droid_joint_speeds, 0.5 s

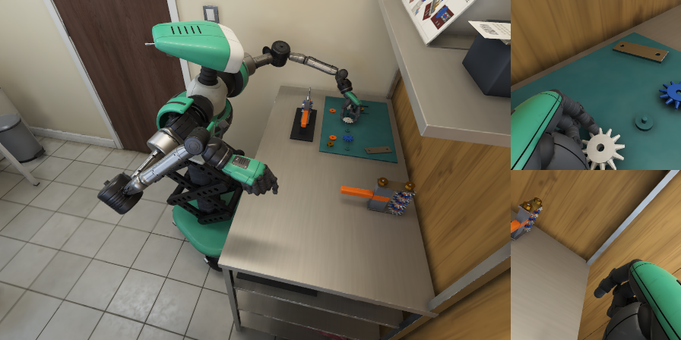R joints 141 113 -89 132 -95 74 -160, 414 -405 253, 31 1 -95, 95 0 31, 39, tips 15 10 125, 16 84 126, 7 44 74, -10 40 66, -21 39 59. L joints -66 123 59 61 147 -46 -24, 656 359 29, -9 -43 -90, -98 20 -1, 28, tips 15 -15 124, 15 -72 125, 6 -44 67, -10 -40 59, -21 -39 54. Torso joints 170. Base. Camera 542 -860 815, -21 67 -71, 96 30 -1

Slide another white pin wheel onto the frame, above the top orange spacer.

[0.00, 0.00, 0.00, 0.00, 0.00, 0.00, 0.00, 0.59, 0.000, 0.000, 0.000, 0.000, 0.000, 0.000, 0.000, 0.000, 0.000, 0.000, 0.000, 0.000, 0.000, 0.000, 0.000, 0.61, -0.48, -0.20, 0.63, -0.45, -0.11, 0.44, 0.86, 0.000, 0.000, 0.000, 0.002, 0.002, 0.000, 0.000, -0.002, -0.005, -0.001, -0.001, -0.002, 0.000, -0.002, -0.002, 0.000, 0.000, 0.000, 0.000]
